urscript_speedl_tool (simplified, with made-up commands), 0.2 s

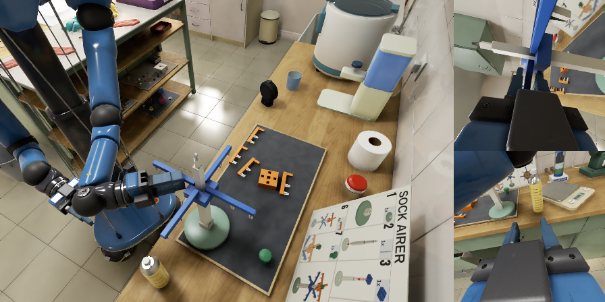R -386 679 335, 85 26 -47, -48 0 -88, 45. L -127 550 364, 96 -1 27, 1 100 0, 28. Base. Camera 1832, 0 76 65, 100 0 0

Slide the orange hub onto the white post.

right: speedl(in_tool([0.000, 0.000, 0.000, 0.00, 0.00, 0.00]), a=5)
right: rq_move(133)
left: speedl(in_tool([0.001, -0.007, -0.071, -0.02, 0.00, -0.02]), a=5)
left: rq_move(180)
set_base([0.000, 0.000, 0.00])
